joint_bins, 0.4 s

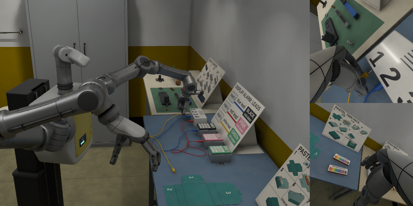R joints 70 120 -47 109 -70 71 -164, 442 -448 378, 0 0 -100, 100 0 0, 104, tips 9 -10 133, 25 112 135, 6 113 135, -11 113 131. L joints 76 83 -112 47 -77 74 -101, 509 746 29, -12 -29 -95, 27 -93 25, 0, tips 18 -41 122, 19 -62 123, 7 -49 67, -11 -46 60. Torso joints 678. Base. Camera 619 -1275 886, -13 92 -36, 99 15 1

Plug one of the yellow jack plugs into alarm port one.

128 128 128 128 128 128 128 255 128 128 128 128 128 128 128 128 128 128 128 128 125 120 130 114 132 129 124 0 128 128 128 128 128 128 128 128 128 128 128 128 128 128 128 128
